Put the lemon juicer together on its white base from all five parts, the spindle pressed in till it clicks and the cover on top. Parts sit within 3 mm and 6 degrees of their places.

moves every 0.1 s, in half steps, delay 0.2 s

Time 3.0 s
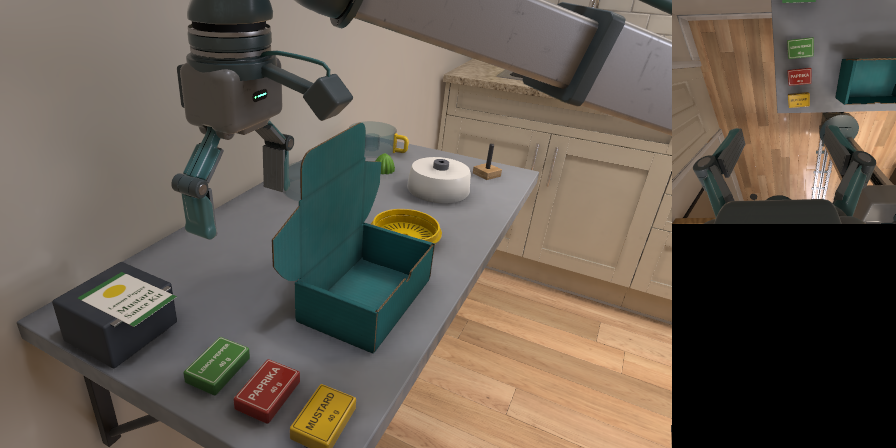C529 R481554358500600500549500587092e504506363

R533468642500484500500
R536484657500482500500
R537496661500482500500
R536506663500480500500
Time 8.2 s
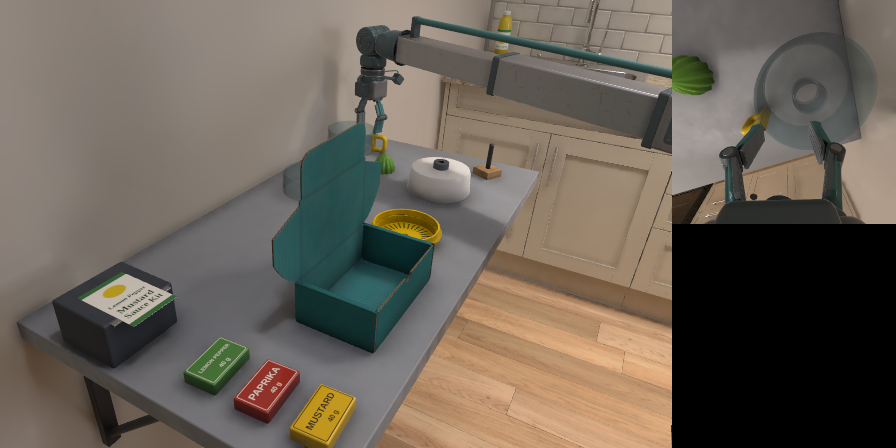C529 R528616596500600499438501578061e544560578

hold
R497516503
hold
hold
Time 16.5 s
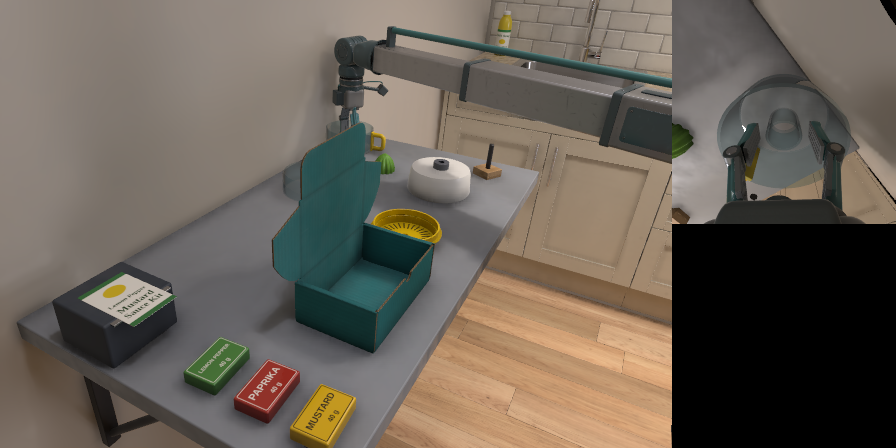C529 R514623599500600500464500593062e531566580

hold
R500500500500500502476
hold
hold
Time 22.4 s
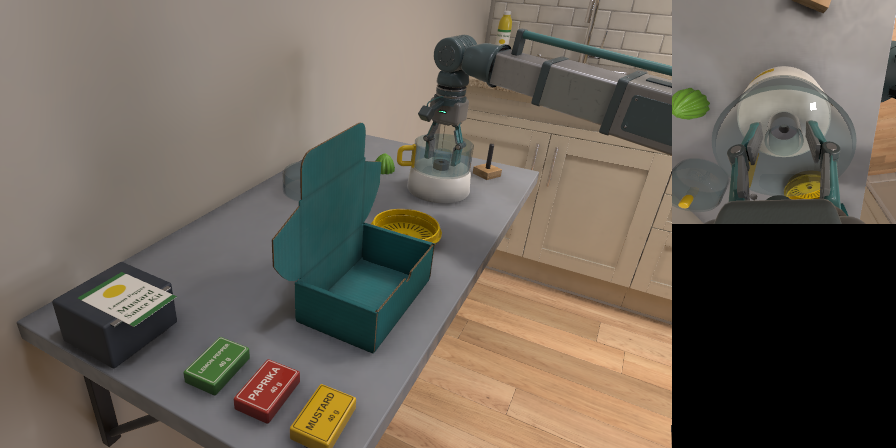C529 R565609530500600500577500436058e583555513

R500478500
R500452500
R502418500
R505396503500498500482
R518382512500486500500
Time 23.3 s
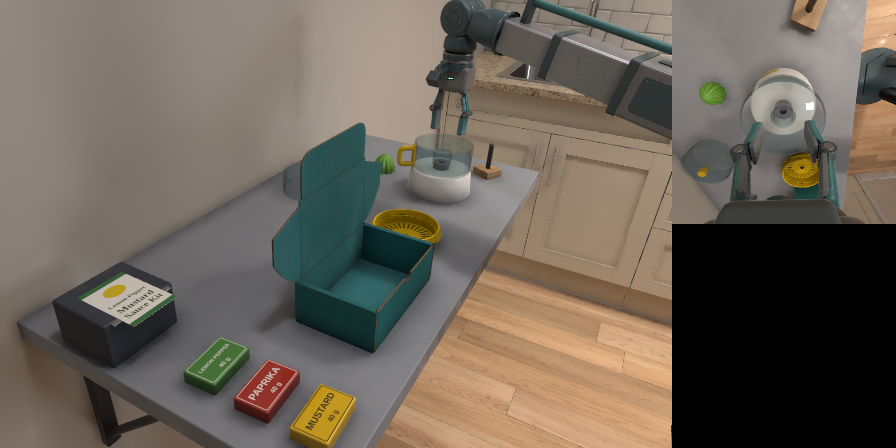C529 R568589532500600500581500441046e585537514

R610522574500428500500
R610546574500424500500
R604560571500424498500
R595570564500426498500
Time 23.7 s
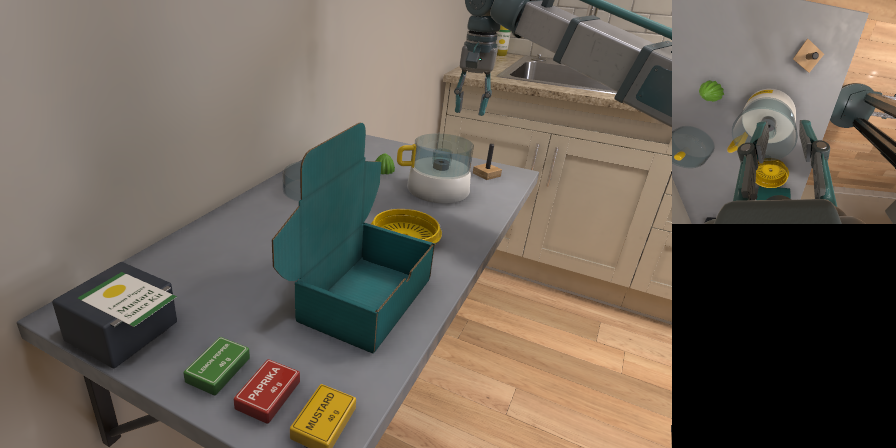C529 R582584542499600500596501471040e597533523

R583578555500430498500
R557576538500438500500
R534568523500448500500
R512546509502466500500
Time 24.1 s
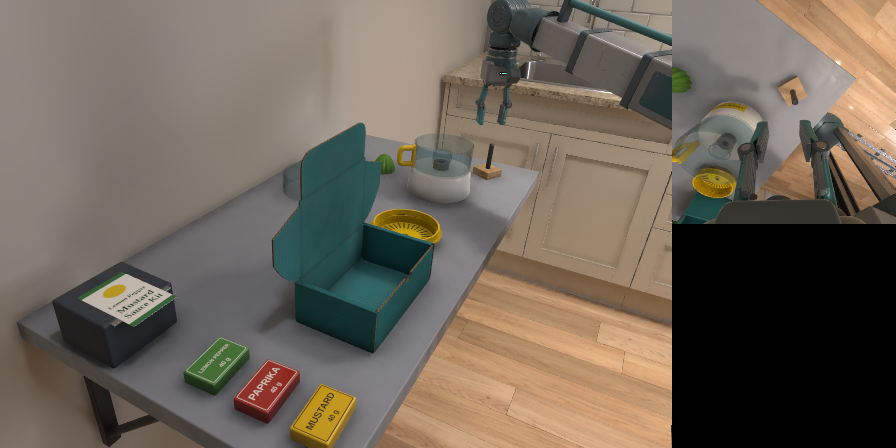C529 R598595553500600500599500511040e611542532

hold
hold
R502502500500498498500
hold
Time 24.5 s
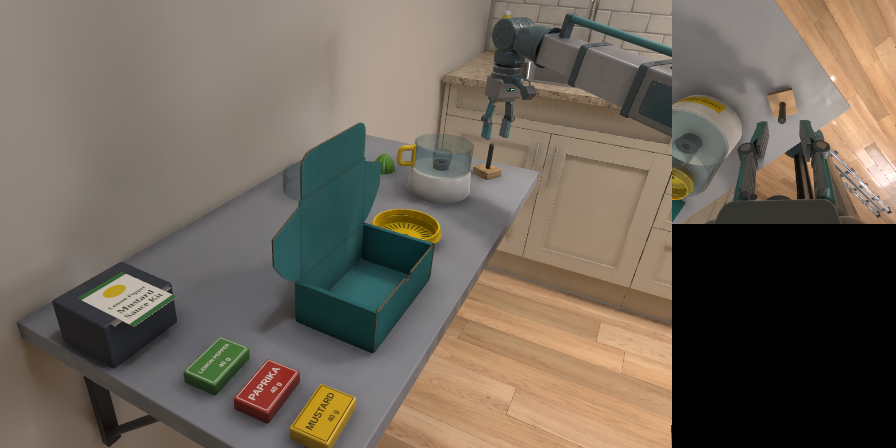C529 R602603556499600500594501534040e614550534

hold
hold
R496520499
R494540501
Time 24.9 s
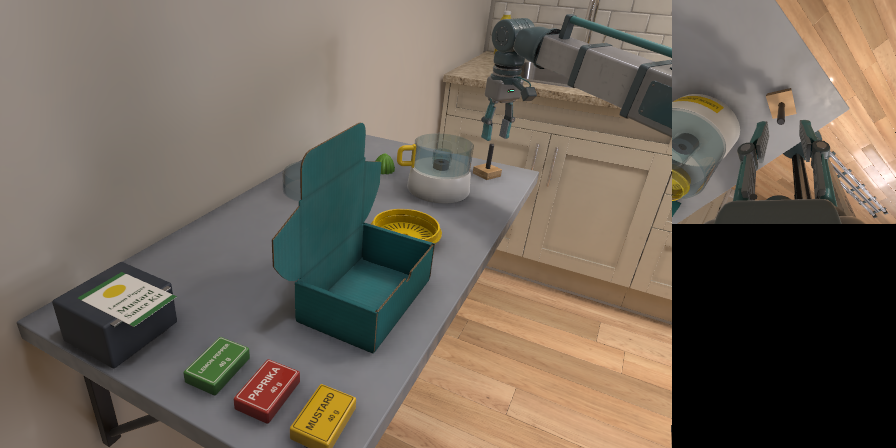C529 R602604556500600500594500534040e614550534

R494552501
R496548499
R498536500
R500524500
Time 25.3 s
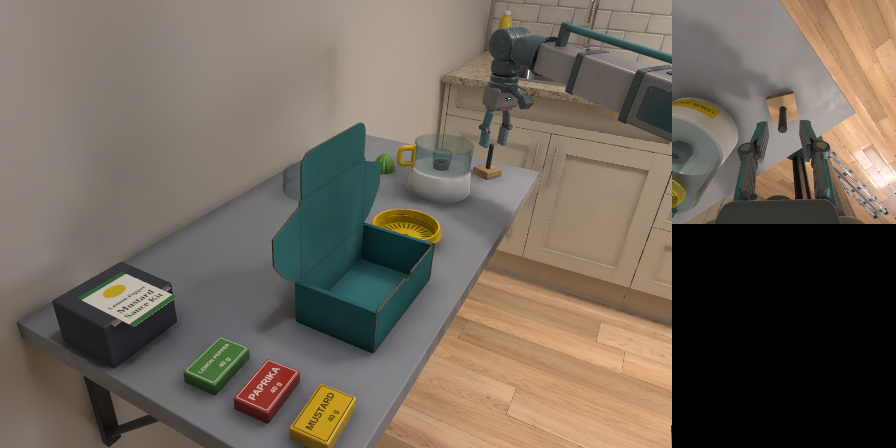C529 R601609556500600500594500534040e613554534

R500514500
hold
hold
R500500500500500500460
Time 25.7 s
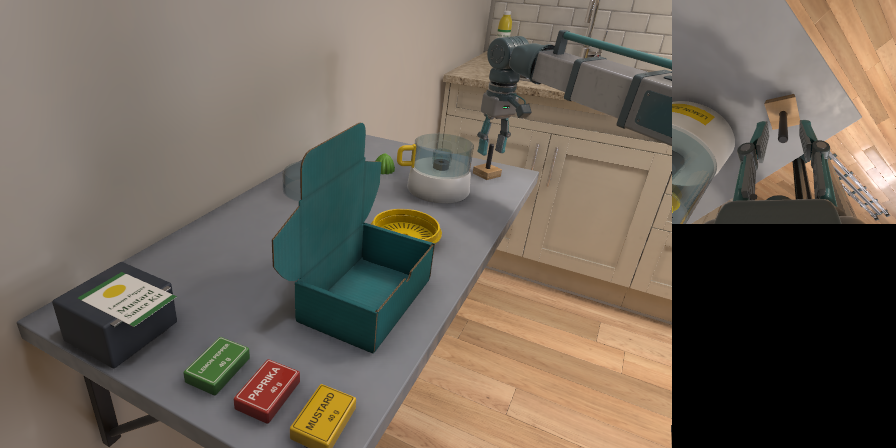C529 R601613556500600500594500534040e613558534

hold
hold
hold
hold
hold
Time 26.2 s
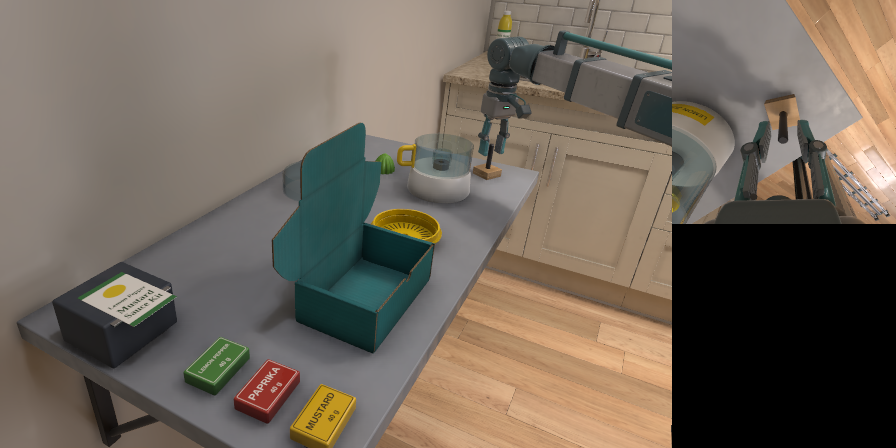C529 R601613556500600500594500534023e613558534

hold
hold
hold
hold
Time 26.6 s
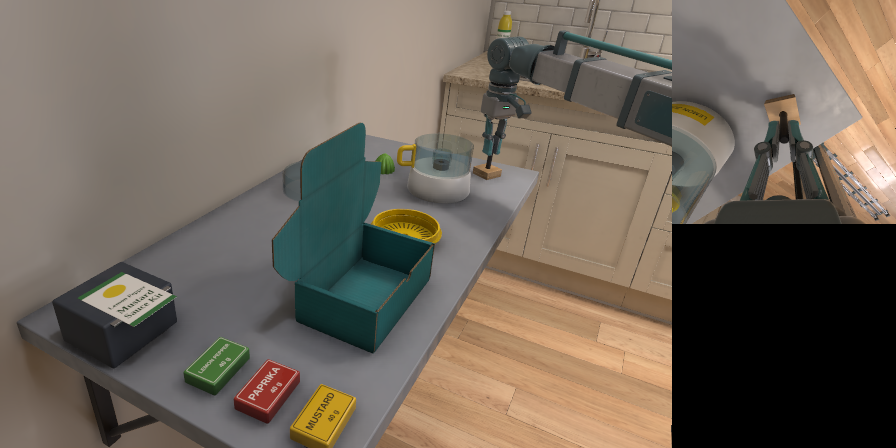C529 R601613556500600500594500534011e613558534

R500476500
R498450500
R493418496
R486396488
R468384478
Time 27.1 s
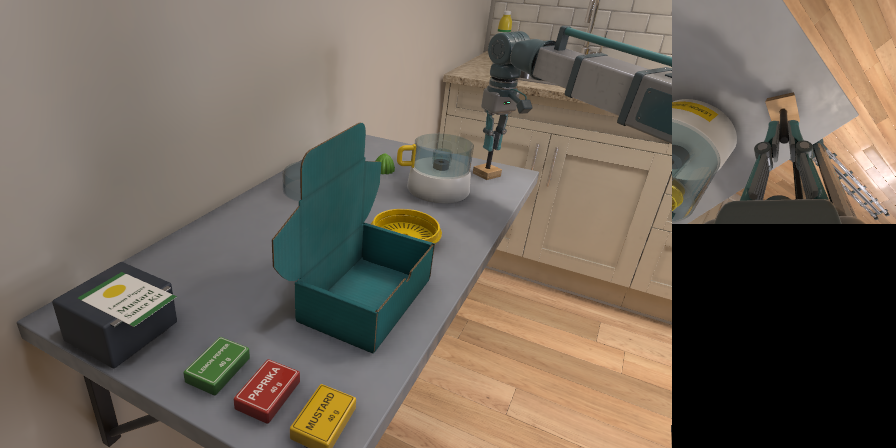C529 R601607556500600500594500534011e613553534

R453384466
R430396450
R414414438
R398436428
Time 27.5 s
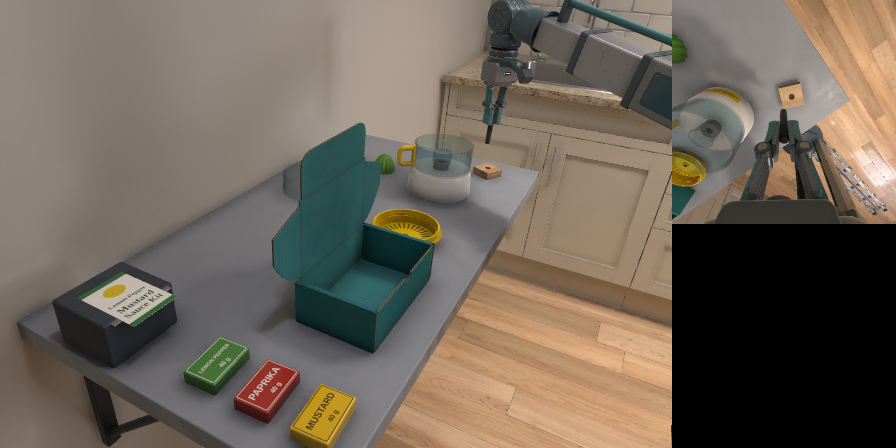C529 R596591552500600500594500534011e610541532

R391454424
R389470422
R395482425
R414500438
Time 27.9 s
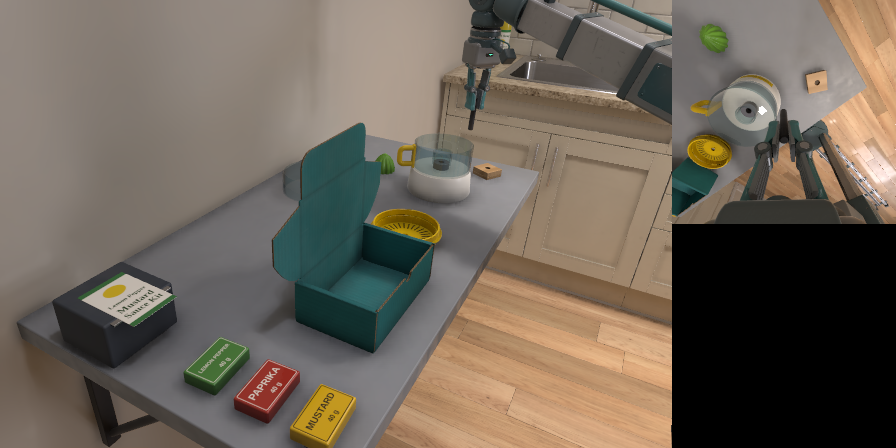C529 R578580539501600500594499534011e593530521

R437512454
R463516475
R481510487
R493504496500500502500
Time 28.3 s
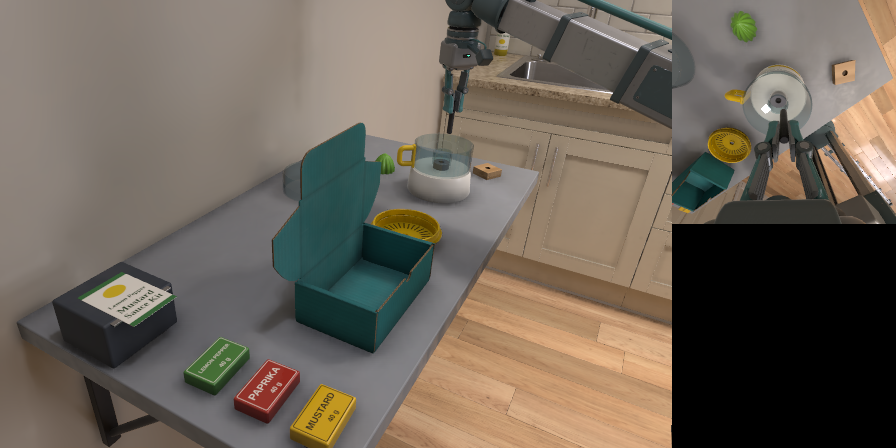C529 R567580531501600500594499534011e584530514

hold
hold
hold
hold
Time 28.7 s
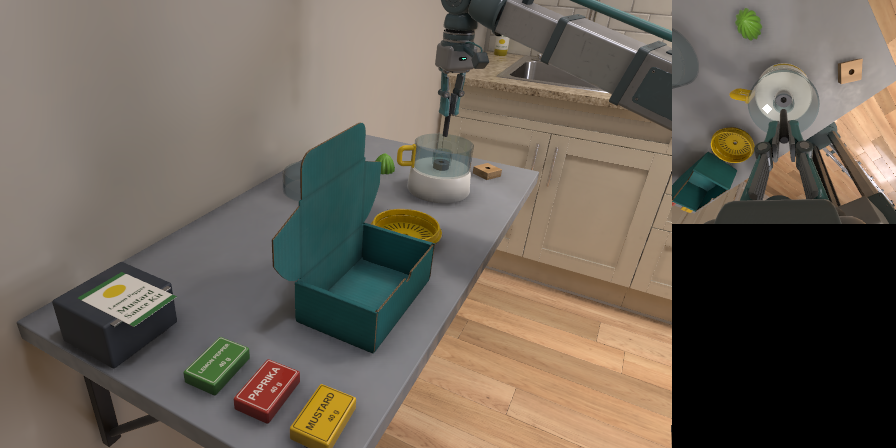C529 R566581530500600500594500534011e583531513

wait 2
R500514500
R500530498
R500548498
R500558498
R500556500
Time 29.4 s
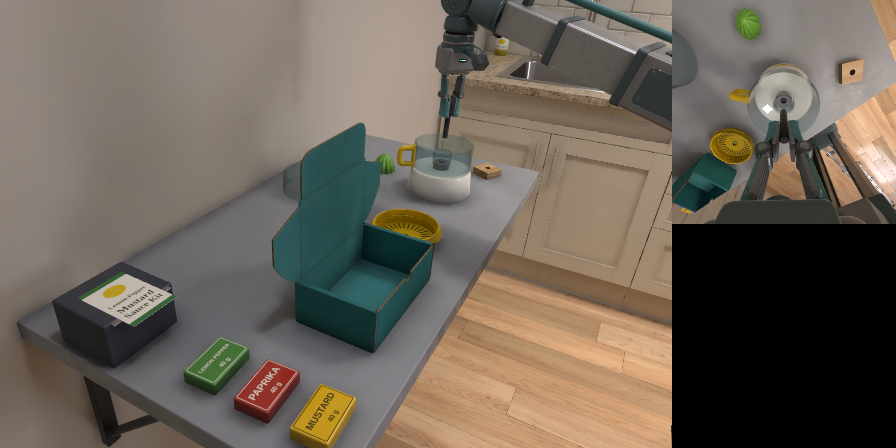C529 R566583530500600500594500534011e583532513

R500548500
R500536500
R500526500
R500520500
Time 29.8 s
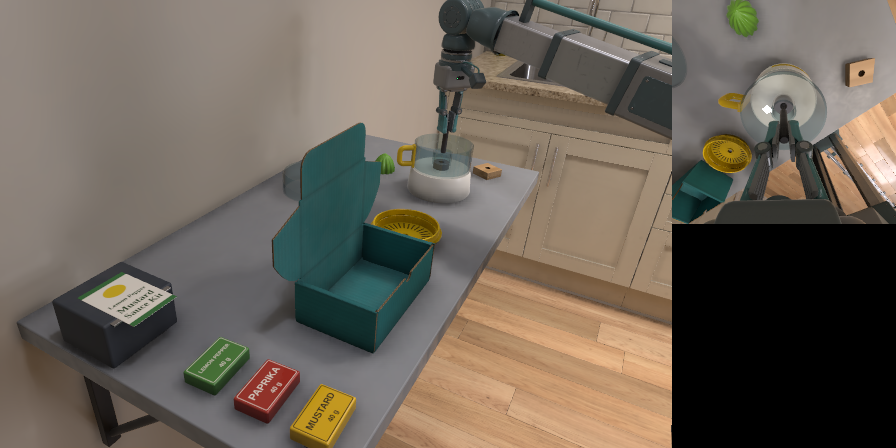C529 R566592530500600500594500534011e583541513

R500514500
R500514500
R500514500
R500514500
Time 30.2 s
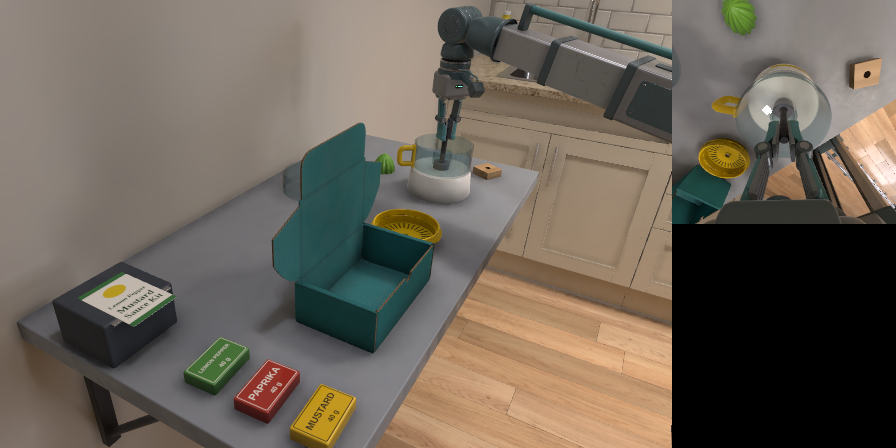C529 R566596530500600500594500534011e583543513

R500512500
R500510500
R500508500
R500506500
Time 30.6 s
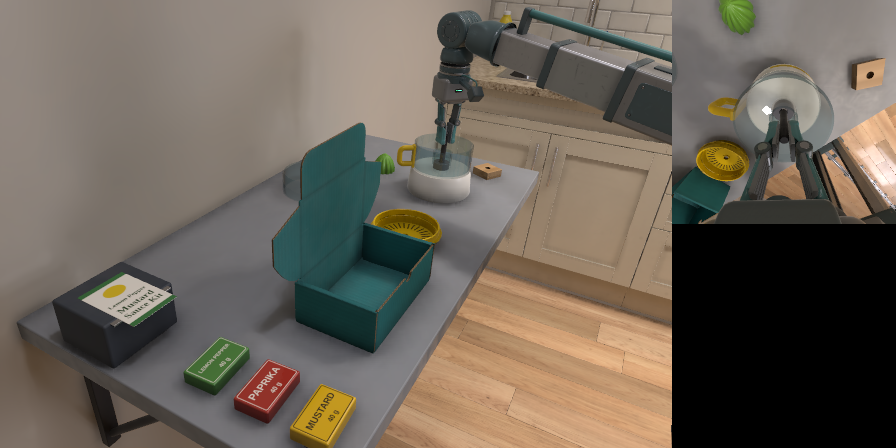C529 R566598530500600500594500534011e583545513

hold
hold
hold
R500506500
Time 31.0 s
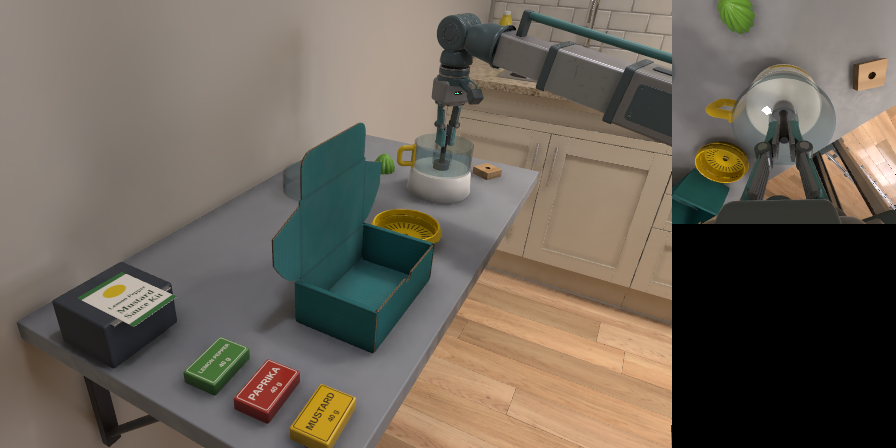C529 R566599530500600500594500534011e583546513

R500514500
R500518500
R500518500
R500520500
R500524500
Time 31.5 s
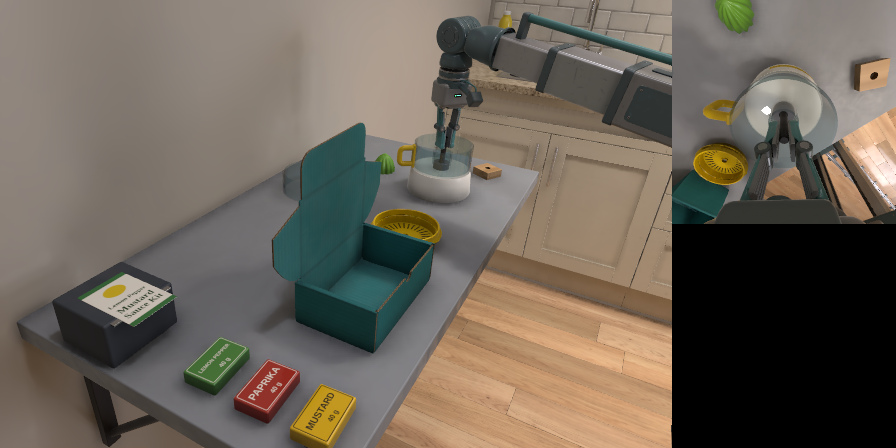C529 R566600530500600500594500534011e583547513

R500528500
R500528500
R500530500
hold
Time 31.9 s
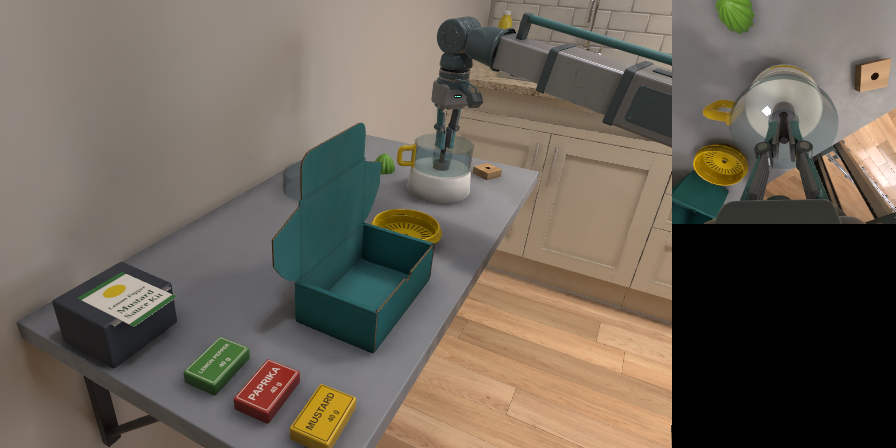C529 R565600530499600500594501534011e583547513

hold
hold
hold
R500516500
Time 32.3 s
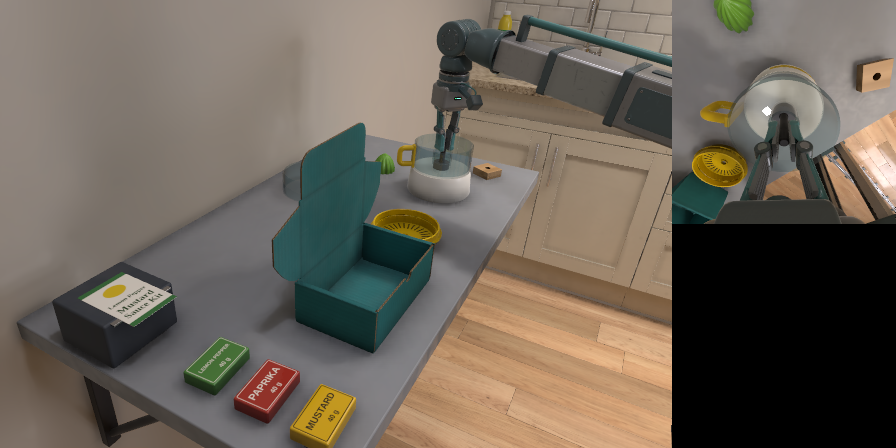C529 R565602530499600500594501534011e583548513

R500510500
R500504500
R500498500
R500496500
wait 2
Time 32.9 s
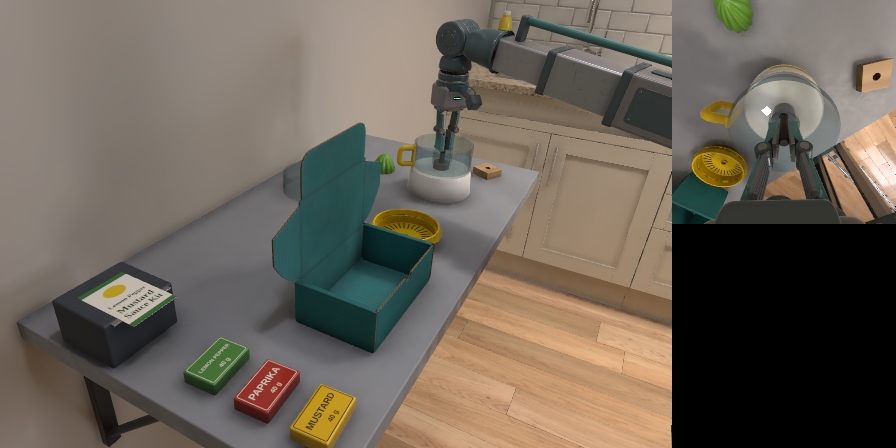C529 R565602530500600500594500534011e583548513

R502496500500500500521
hold
hold
hold
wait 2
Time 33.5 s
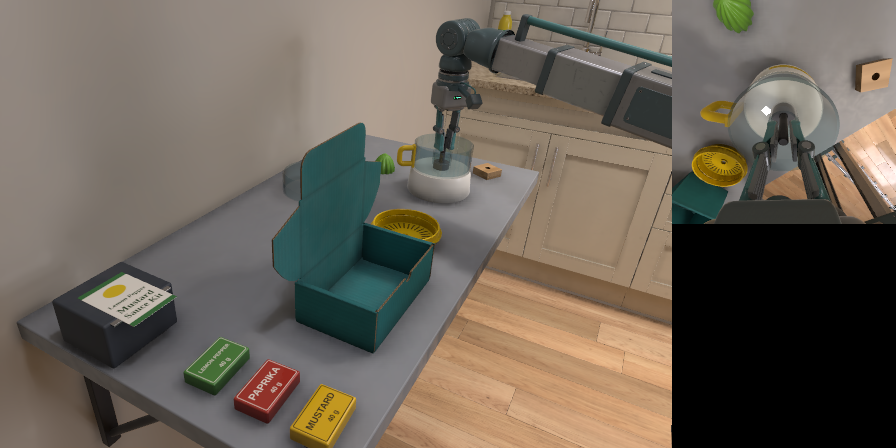C529 R566601530500600500594500535019e583548513

hold
hold
R498476500
R499448498
R499412498
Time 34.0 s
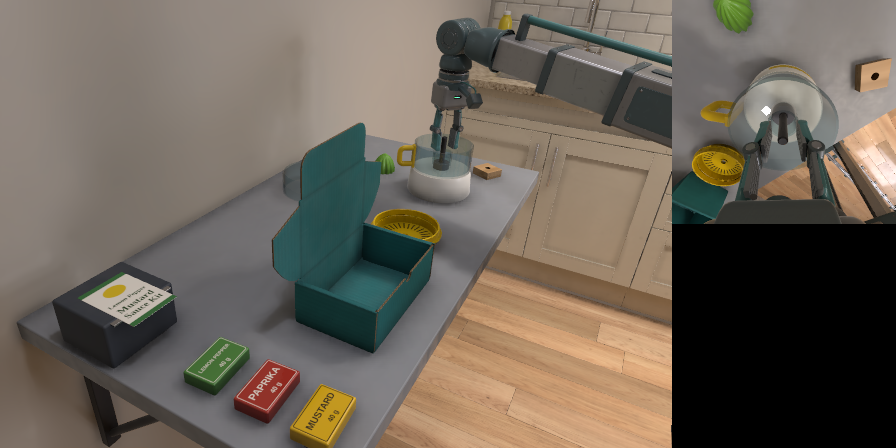C529 R566601530500600500594500534032e583547513

R498396489500500500496
R490416456
R481454417
R474506387
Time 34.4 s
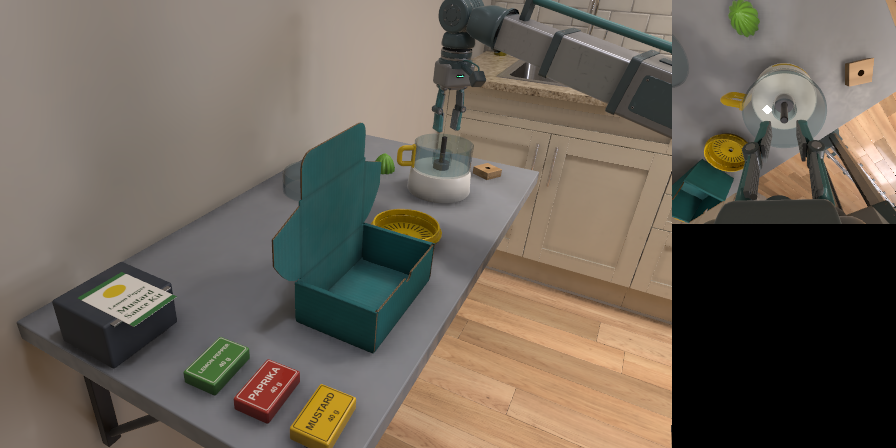C529 R565588529500600500594500534031e583538512

R471542374
R471568374
R471578374
R469582375
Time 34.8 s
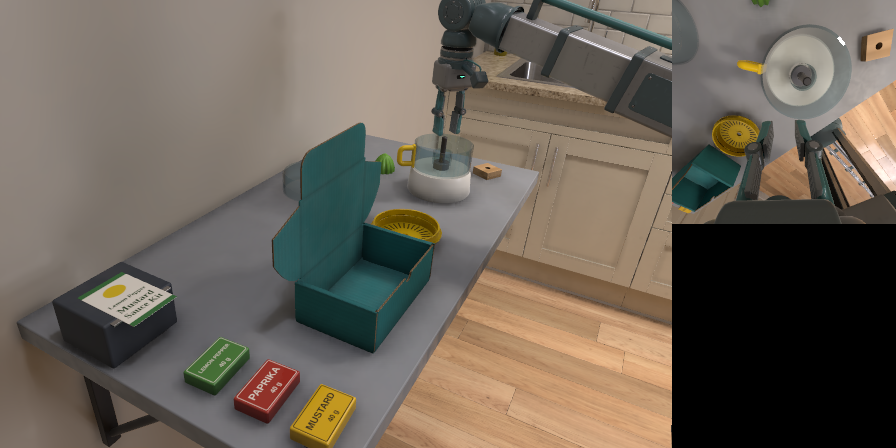C529 R561588512500600500594500534028e581536499

R471582376
R472582380
R475580391
R481574417
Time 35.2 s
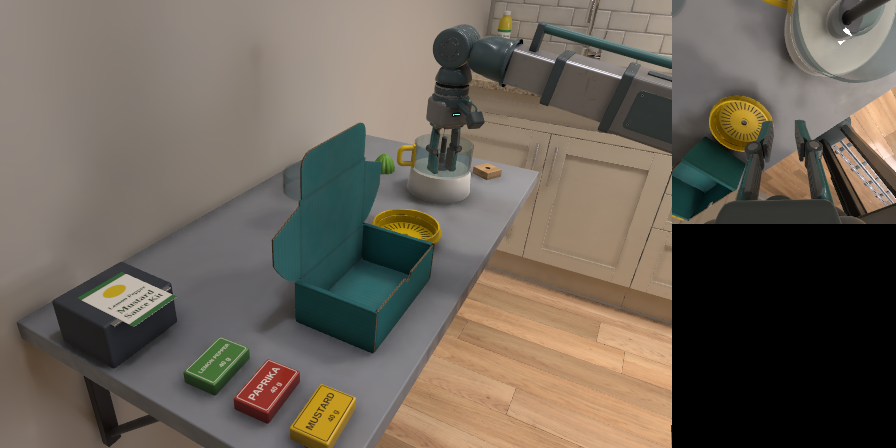C529 R557601492500600500594500534028e578547481

R488564448
R494544474
hold
hold
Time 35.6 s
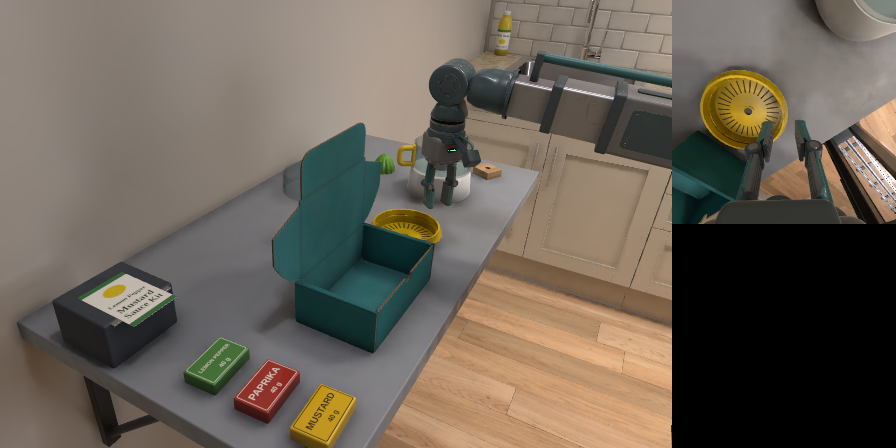C529 R554613479500600500594500534028e576557469

hold
hold
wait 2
R499516506
R500530510
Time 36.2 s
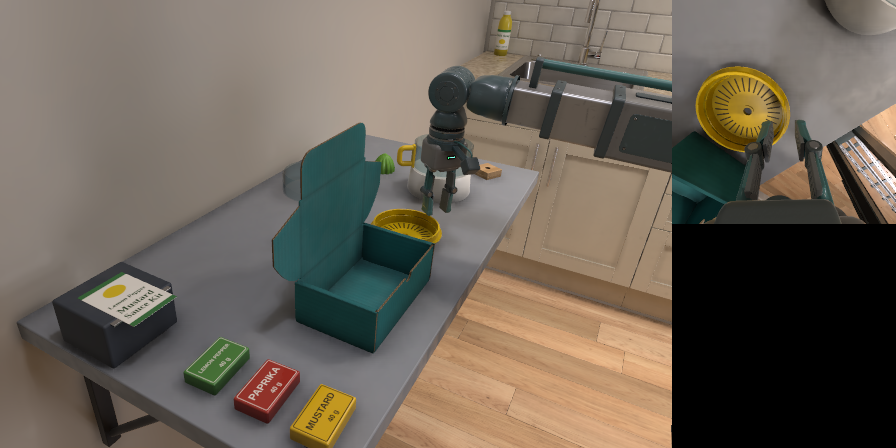C529 R554615479500600500594500534028e576559467

R500540510
R501538506
R500528502
R500520500
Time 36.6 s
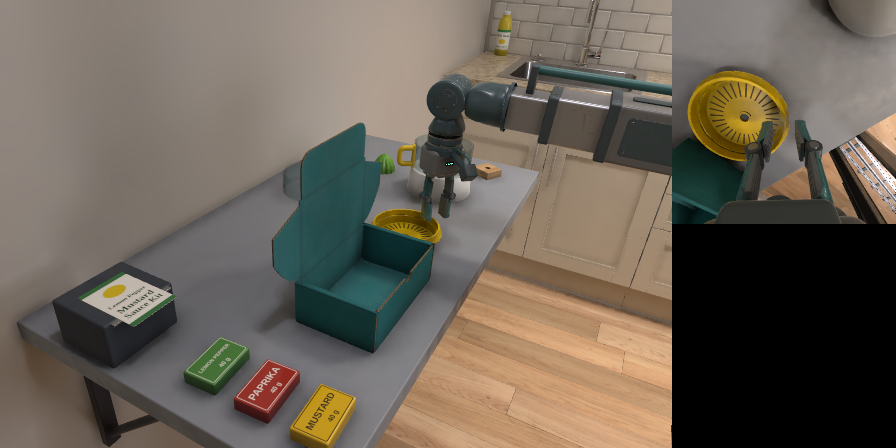C529 R554619480500600500594500535028e576562468

hold
hold
hold
R500500500500500500472
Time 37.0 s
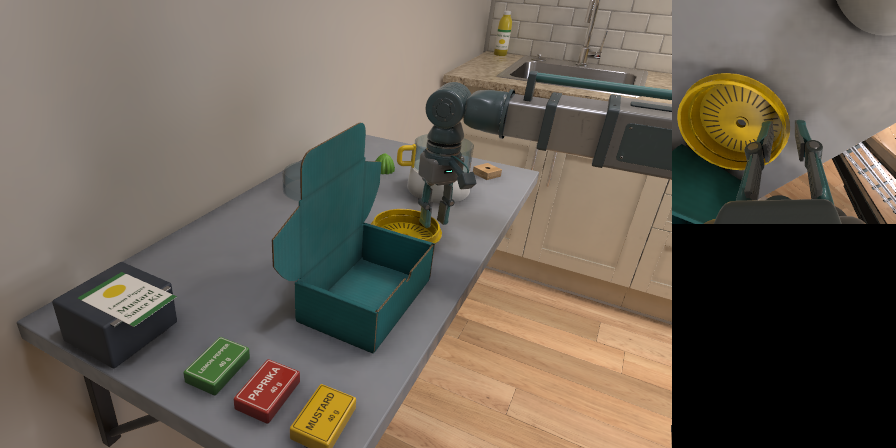C529 R554622480500600500594500535028e576565469

hold
hold
hold
hold
hold
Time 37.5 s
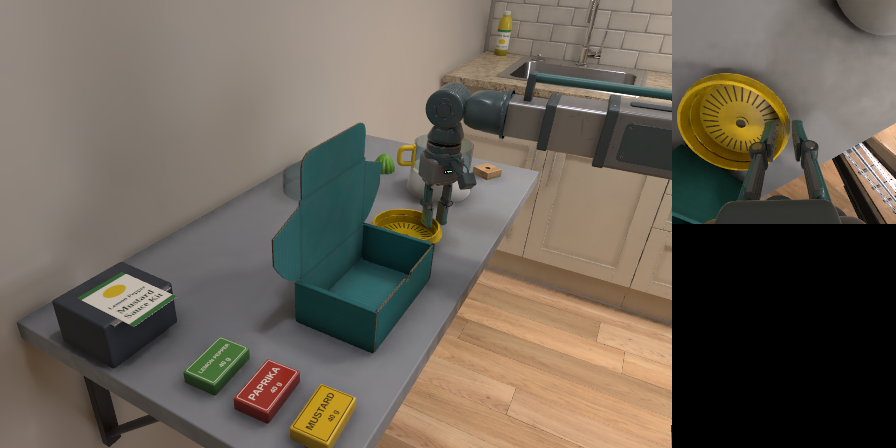C529 R554622480500600500594500535009e576566469

hold
hold
hold
hold
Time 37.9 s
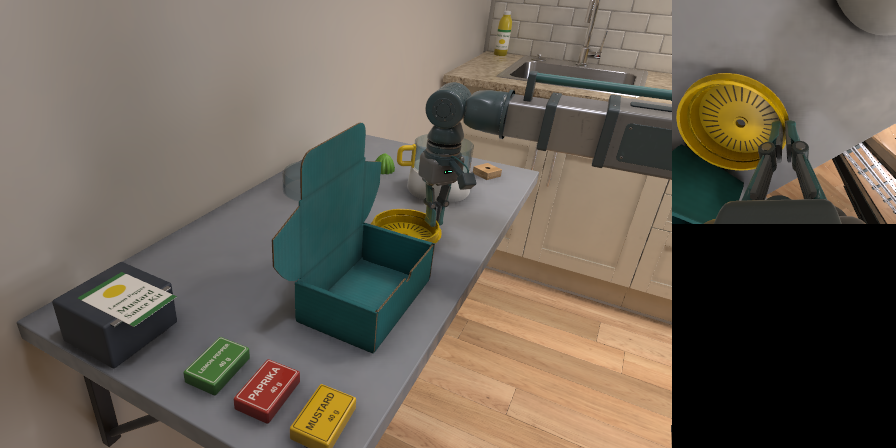C529 R554622480500600500594500535003e576566469

R515484506
R532468512
R554442521
R568422527
R558402533
R540386537
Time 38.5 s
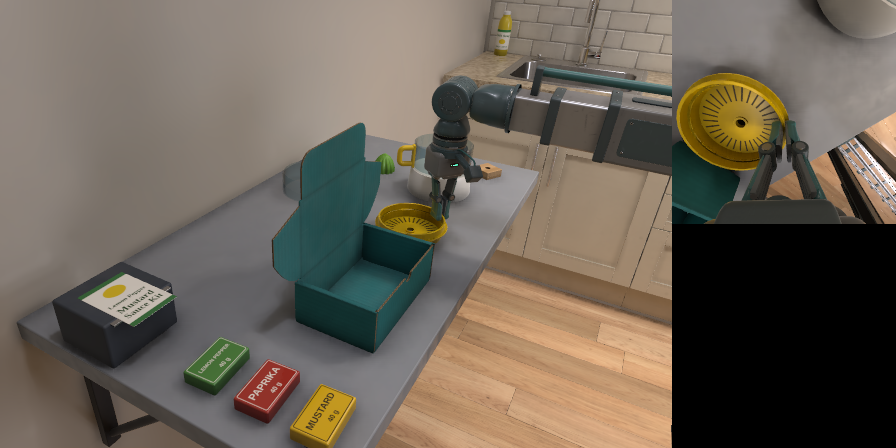C529 R558618482500600500594500534003e580562470

R526382547
R522386561
R526400580
R530416596
